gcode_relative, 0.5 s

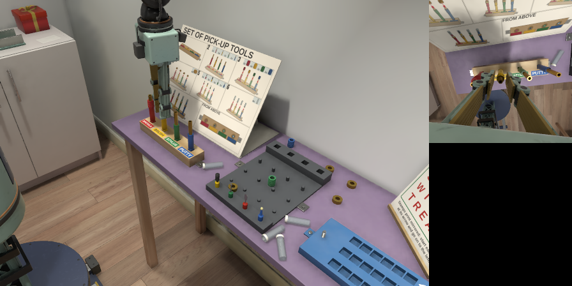R 558 -197 107, -1 1 -100, -26 -97 0, 31. Camera 74 -961 637, 54 59 -59, 74 -67 1

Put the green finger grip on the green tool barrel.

G91 G1 X1.3 Y-6.6 Z52.5 A0.0 B-0.1 C1.0 S31.3
